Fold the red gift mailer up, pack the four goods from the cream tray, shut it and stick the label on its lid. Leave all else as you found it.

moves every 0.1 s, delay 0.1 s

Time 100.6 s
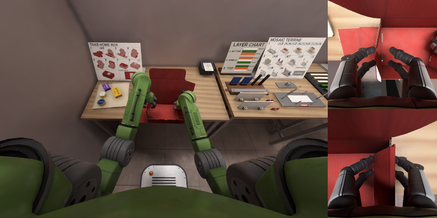C557 R532670366503591542600497498034t519475647i518525647m482525646r482469646e545621265 L474649357501598517600500494030t518523647i518477646m482477646r482523647e456608273 E500557

Rt500501500i500498500m500499500r500500501e499505502
Rt500505499i500493499m500494499r500506500e499504502
R500504498499500499500t500509498i500488497m500488497r500512498
R500503498500500499500i500489497m500490497r500511498
R502499500509499500500t500503499i500493498m500494498r500508499
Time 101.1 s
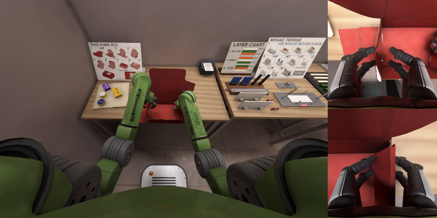C557 R532670366503591541600498497029t519478646i518523647m482523646r482469646e545621265 L474649357501598517600500494030t518523647i518477646m482477646r482523647e456608274 E500557

R503492503518499500500t500499500i500497499m500498500r500500501
R504487504522499500500i500501500m500502501r500496501
R503485504523499501500t500498500i500502500m500503501r500496501
R504485504523499501500t500498500i500502500
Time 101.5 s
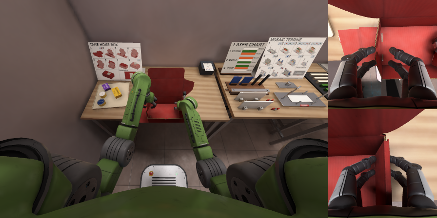C557 R533668368502581559600499498024t519479646i518519646m482520646r482473646e547624255 L474649357501599517600500494030t518523647i518477646m482477646r482523647e456608273 E500557

R504486505522499500500t500496501i500505501m500505501r500504501
R502492503514499500500r500506501
Rr500507500e502507493
R500499500502500500500m500501500r500506499
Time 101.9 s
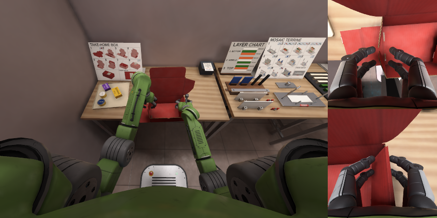C557 R534662370501562579600500499032t519476647i518524646m482524647r482472647e549628245 L474649357501599517600500494030t518523647i518477646m482477646r482523647e456608274 E500557

Rr500505499
hold
hold
Rm500499500
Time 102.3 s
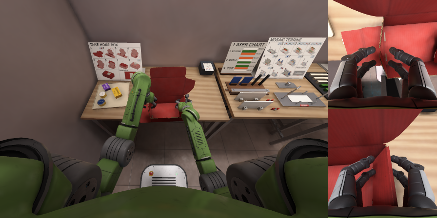C557 R534662370501560580600500499034t519475647i518526647m482526647r482475647e549629245 L474649357501599517600500494030t518523647i518477646m482477646r482523647e456608274 E500557

R501499498
Rm500498499
Ri500499500r500503499
hold
hold
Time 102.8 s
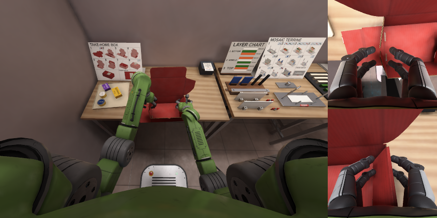C557 R535662370501560580600500499034t519475647i518526647m482526647r482476647e549629244 L474649357501599517600500494030t518523647i518477646m482477646r482523647e456608274 E500557

R500504499m500498500e500494500 Le500495499
R500507499r500502499
R500504499500501499500
R499499498500503498500m500498500
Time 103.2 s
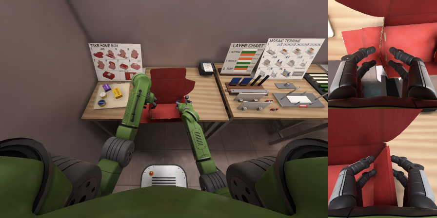C557 R535665370501560580600500499034t519475647i518525647m482525646r482477646e549629244 L474651357501598517600500494030t518523647i518477646m482477646r482523647e456608273 E500557

R499496499r500500501
R500498500r500500501
R500504499
R500509499
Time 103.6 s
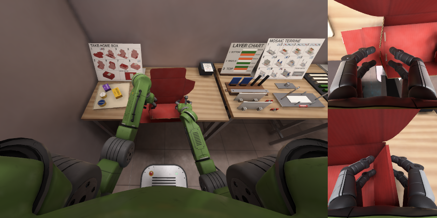C557 R535665370504560580600498496034t519475647i518525647m482525647r482476647e549629245 L474651357501599517600500494030t518523647i518477646m482477646r482523647e456608273 E500557

R500511499r500500499
R500511499
R500514499
R500514499
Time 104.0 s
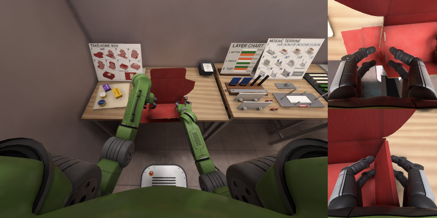C557 R535668370503560580600499497034t519475647i518525647m482524647r482475647e549630245 L474651357501598517600500494030t518523647i518477646m482477646r482523647e456608274 E500557

R500511499
hold
Rr500502500
hold
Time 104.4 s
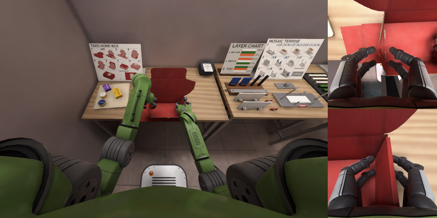C557 R535670371503562579600498497034t519475647i518525647m482524647r482474646e549630247 L474651357501598517600500494030t518523647i518477646m482477646r482523647e456608274 E500557

R501508499502500500500
R501506499498500500500m500500499
R501503499494500500500
R500500498493500500500
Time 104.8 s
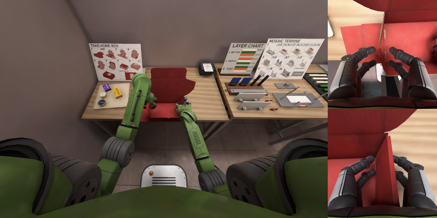C557 R535671370503565576600498498034t519475647i518525647m482524647r482475647e549629247 L474651357501598517600500494030t518523647i518477646m482477646r482523647e456608274 E500557

R500500497491500500500
R500501496490500500500
R500502495489500500500m500500501r500502500
R500502495489500499500
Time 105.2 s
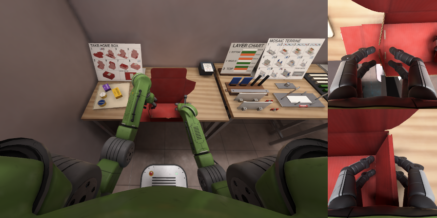C557 R535671369503574567600498498034t519475647i518525647m482525646r482475646e548627251 L474651357501599517600500494030t518523647i518477646m482477646r482523647e456608273 E500557

R501503495489500499500
R501503495488500500500
R501504495488499500500
R500504495488499499500
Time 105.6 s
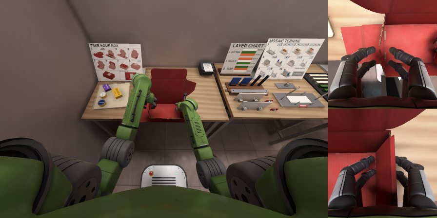C557 R535672367503584554600498498034t519475647i518525647m482525647r482475646e547625258 L474651357501598517600500494030t518523647i518477646m482477646r482523647e456608273 E500557

R500504495489500499500r500501501
R500503496493500499500i500499499
R501503497i500498499r500500501
hold
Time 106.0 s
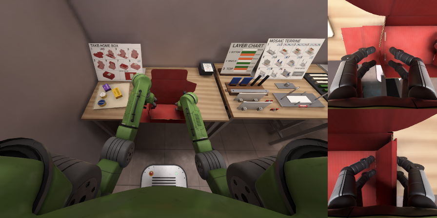C557 R535672366503591542600497498035t519475647i518526647m482525647r482476646e546622264 L474651357501599517600500494030t518523647i518477646m482477646r482523647e456608273 E500557

R501503497499499500500
Rr500500501
R500503498i500498500
R500503499501500499500
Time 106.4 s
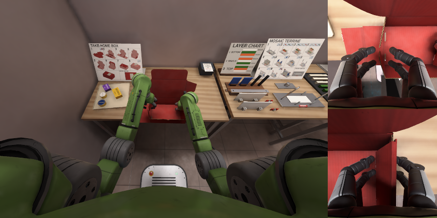C557 R535672366503591541600498499035t519475647i518526646m482525647r482476647e546622264 L474651357501598517600500494030t518523647i518477646m482477646r482523647e456608273 E500557

R502498501509500500500r500499501
R504493503518499500500i500497500
R504488505522499501500
R503485505523499501500
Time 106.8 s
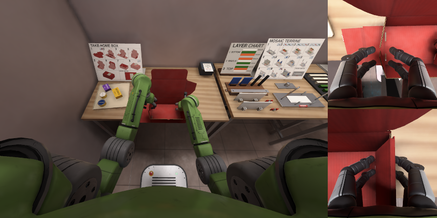C557 R535671366502585552600498499034t519475647i518525647m482525647r482474648e547624258 L474651357501599517600500494030t518523647i518477646m482477646r482523647e456608273 E500557

R504485505524499501500r500501499
R504487504522499501500r500502499
R502491502514499500500
Ri500500499r500502499
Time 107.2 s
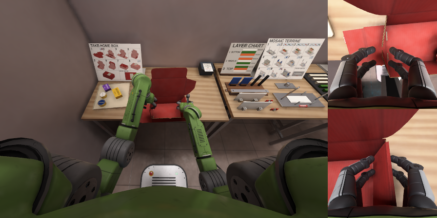C557 R537665370500564577600500500033t519475647i518524647m482525647r482474647e549628246 L474651357501599517600500494030t518523647i518477646m482477646r482523647e456608273 E500557

R500499500502500500500r500502499
hold
Rr500502499
R500500499r500503499
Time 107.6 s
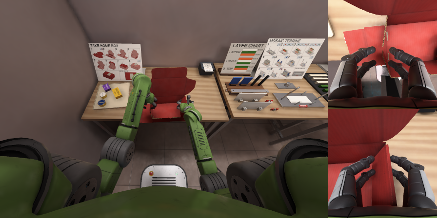C557 R537664370500560580600500501033t519475647i518525646m482525647r482474647e549629244 L474651357501599517600500494030t518523647i518477646m482477646r482523647e456608273 E500557

R500504499i500500501
R501507499
R505504499500499499500
R509498499500498498500
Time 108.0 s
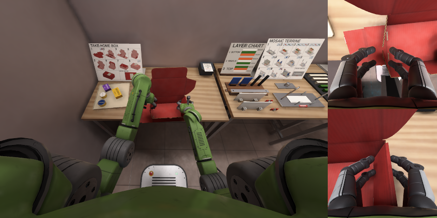C557 R537665370499560580600500501034t519475647i518525647m482525647r482475646e549629244 L474651357501598517600500494030t518523647i518477646m482477646r482523647e456608273 E500557

R507496499
R503499499
R500504499
R500508499r500501501
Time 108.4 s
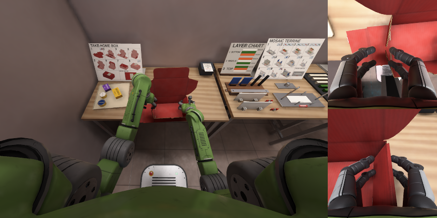C557 R540665370499560580600498502034t519475647i518525647m482525647r482476646e549629243 L474651357501599517600500494030t518523647i518477646m482477646r482523647e456608273 E500557

R500511499i500500499
R500512499
R500512499
R500513499
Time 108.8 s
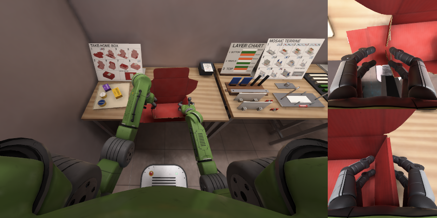C557 R540669370499560580600499502034t519475647i518525646m482525647r482475647e549630243 L474651357501598517600500494030t518523647i518477646m482477646r482523647e456608273 E500557

hold
hold
Rr500502499
R501509499
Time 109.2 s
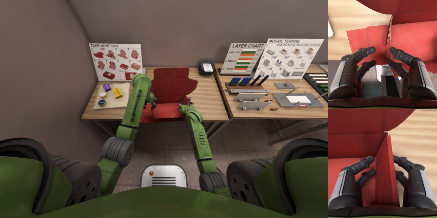C557 R540670371499562579600498503034t519475647i518525646m482525647r482475647e549630245 L474651357501598517600500494030t518523647i518477646m482477646r482523647e456608274 E500557

R501508499502500500500
R500506499498500500500
R500502498494500500500
R501500498493500500500
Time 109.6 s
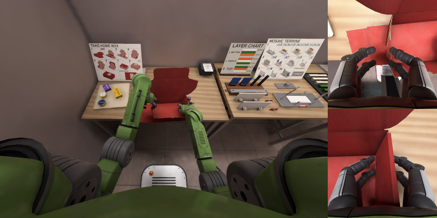C557 R540671370499566575600498503034t519475647i518525646m482525647r482475647e549629246 L474651357501598517600500494030t518523647i518477646m482477646r482523647e456608274 E500557

R501500497491500499500
R500501496490500499500
R500502495489500499500
R501502495489500499500
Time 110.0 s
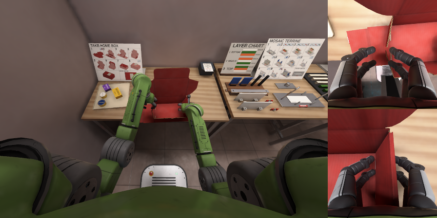C557 R540671369499576565600498504035t519475647i518526646m482525647r482475646e548627250 L474651357501599517600500494030t518523647i518477646m482477646r482523647e456608273 E500557

R501503495489500499500i500499501m500499499r500502500
R500503496488500499500i500498501
R500503495488500499500
R501504495488500499500
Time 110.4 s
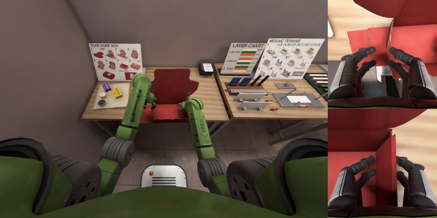C557 R540672367500585552600498503035t519475647i518527647m482526647r482476646e548624257 L474651357501598517600500494030t518523647i518477646m482477646r482523647e456608273 E500557

R501504495489499499500
R501503496493499499500i500497499
R501503497497500499500r500501501
Ri500497499
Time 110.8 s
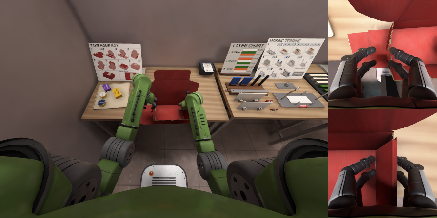C557 R540672366501591541600498504035t519475647i518526647m482526646r482475646e547622263 L474651357501599517600500494030t518523647i518477646m482477646r482523647e456608273 E500557

Ri500497499r500501501
R500502498501499499500m500498500
R502498500509499500500
R503493503517499501500
R504488504522499502500i500497499m500499500
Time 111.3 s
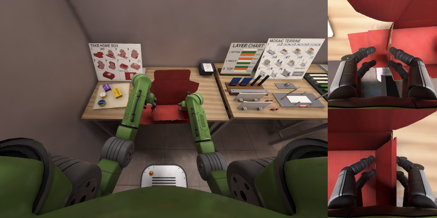C557 R540672366500589546600498504034t519475647i518525647m482525646r482475647e547623260 L474651357501599517600500494030t518523647i518477646m482477646r482523647e456608273 E500557

R504485505524499502500
R504485505523499502500
R503486505522499502500i500499500
R502491503514499501500i500499500m500500501r500502499
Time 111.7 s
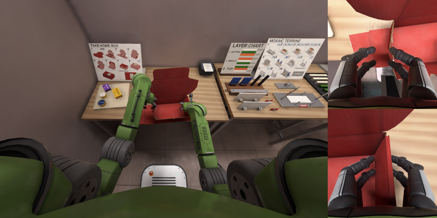C557 R542666369497570571600500505032t519475647i518524646m482525647r482474647e549627247 L474651357501599517600500494030t518523647i518477646m482477646r482523647e456608273 E500557

Ri500501500m500501500
R500499500502500500500r500502499
Rr500502499
Rr500502499
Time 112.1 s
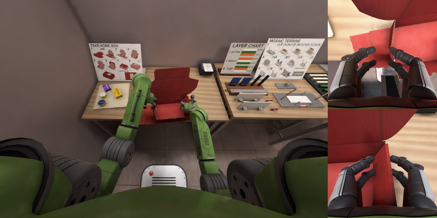C557 R542664370496560580600500506033t519475647i518525646m482525647r482475647e549628243 L474651357501599517600500494030t518523647i518477646m482477646r482523647e456608273 E500557

hold
R500496499499500500500m500499500 L501499498500500499500
R500482498495501499500 L507498493499500495500e499504498
R499467497491500498500e500493506 L510497488498499491500e497506495
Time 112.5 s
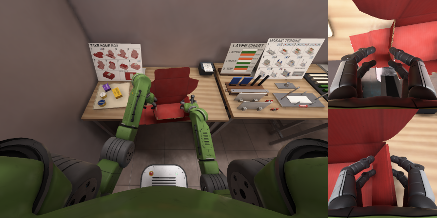C557 R542661370496563578600500505034t519475647i518525646m482526647r482475646e549627244 L475651356504599517600497494030t518523647i518477646m482477646r482523647e456609273 E500557

R494465494485495497500e499487524 L499497486498499489500e493505491
R489470491480488495500r500500501e499491519 L484497486497499489500e489504490
R484482489476481492500r500499501e499494519 L477497488497499489500e488503492
R479495488473476490500e498495524 L476497488497500489500e489503492
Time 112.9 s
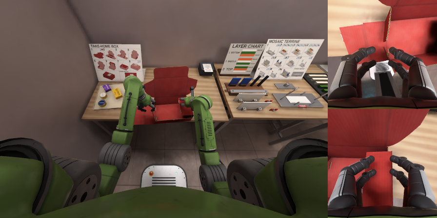C557 R539651367492578563598496517034t519475647i518525646m482525647r482476646e548625252 L473650351518597514598482496030t518523647i518477646m482477646r482523647e453611269 E500557

R477500489471474490500r500499500 L476497488497500489500
R477502488470473489500e496483534 L476498487497499489500e490503494
R477507487472474489500 L477499487497499489500
R478517487474476490500 L477501487497500489500
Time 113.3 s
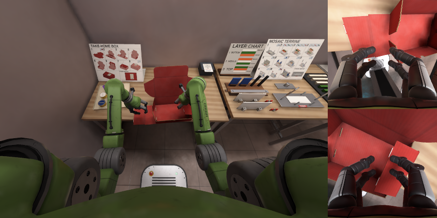C557 R529652360490597524584495555034t519475647i518525646m482526647r482475647e546617270 L463649345534593510594466498030t518523647i518477646m482477646r482523647e449612265 E500557

R485529490482483494500 L477503487497500489500
R494541494491492497500 L477506487497499490500
R499544496m500502501 L478508488498499490500
R501537498 L480510488498499490500
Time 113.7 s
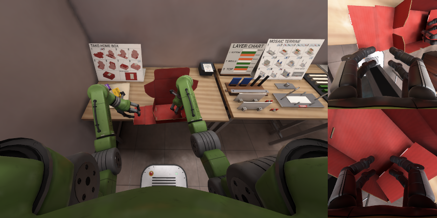C557 R524666356497600499570503571034t519475647i518525646m482524646r482475647e542613282 L453651340549587507587451500030t518523647i518477646m482477646r482523647e446611263 E500557

R501527499 L480511488497499490500
R501517500m500502501 L480512488497500491500
R501508500 L480512488498500491500
L481512489498499491500
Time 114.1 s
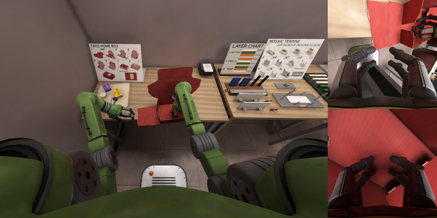C557 R524675357497600500570502571033t519475647i518525646m482523646r482475647e542618282 L444656335562578505578438503030t518523647i518477646m482477646r482523647e442611264 E500557

Rm500503502 L488507494
Rm500504502 L497502498499500499500
hold
Ri500501501 L501499500
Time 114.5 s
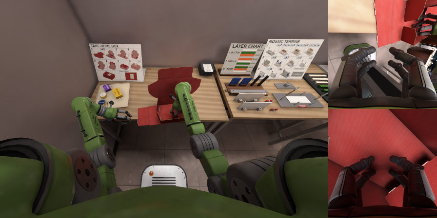C557 R525675357497600500571502571033t519475647i518524646m482523646r482475646e542618282 L440658333567574504574433504030t518523647i518477646m482477646r482523647e439611265 E500557

R500503498t500497500i500504501m500508502r500497500
R498491498t500494500i500508501m500513502r500493500
R496477498i500509500m500514502
R499460498i500505500m500510501r500496500
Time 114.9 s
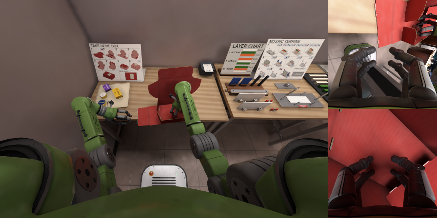C557 R524672356497600500570503571042t519471647i518529647m482531647r482471646e542617281 L440658333567574504574433505030t518523647i518477646m482477646r482523647e439611265 E500557

R505452498502502502500i500501500m500506500
R516457503509508505500i500499500m500499499
R527466510517516508500m500495499
R534478515522521510500m500494499
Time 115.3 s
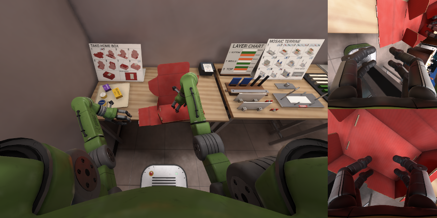C557 R528654358492599510576499565046t519469647i518532647m482536647r482469646e544611279 L440658333567574504574433505030t518523647i518477646m482477646r482523647e439611264 E500557

R535488517525523512500
R535493518527524512500
R534495518526524511500
R530502516524521510500
